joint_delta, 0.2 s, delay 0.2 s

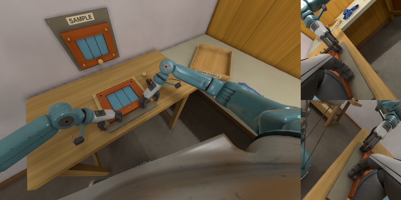R joints 49 34 -53 87 87 -78 -67, 437 -137 890, 0 0 -100, -23 97 1, 68, tips 15 5 124, 21 88 125, 5 89 125. L joints 47 44 -67 115 62 -56 -11, 376 87 891, -1 0 -100, -30 95 0, 66, tips 15 -6 125, 21 -87 125, 5 -87 126. Torso joints 358. Base. Camera 115 -25 1403, 54 -19 -82, -33 -94 0

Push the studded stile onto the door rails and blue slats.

R476532508566490520543499t500500500i500500500m492499500 L485507502543453490555499t500500500i500499500m493500499 B500500500
